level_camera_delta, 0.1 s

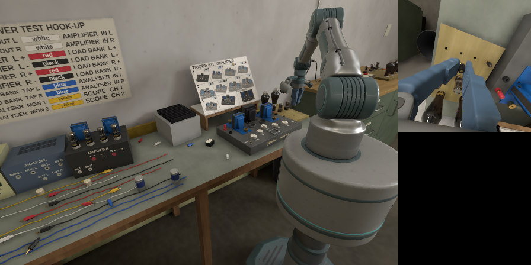R 583 500 1220, -1 100 1, -85 0 -53, 12. Base. Camera 589, -3 49 87, 100 7 0

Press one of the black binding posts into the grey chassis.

R454483480498500502488 B500500500
